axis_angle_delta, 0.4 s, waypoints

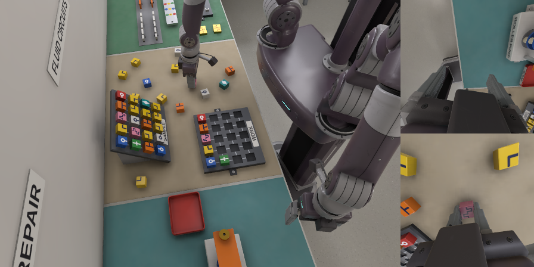R 353 -264 26, 0 0 -100, -46 -89 0, 29. L 267 400 167, -1 -1 -100, 91 -42 0, 94. Base. Camera 572 498 868, -17 -52 -84, -94 34 -2

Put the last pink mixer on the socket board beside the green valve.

right position: 0.1 3.2 4.9; rotation: -0.30 -0.57 0.77 0.6; gripper: 0.0
left position: 0.0 0.0 0.0; rotation: -0.93 -0.37 0.00 0.1
base: 0.0 0.0 0.0
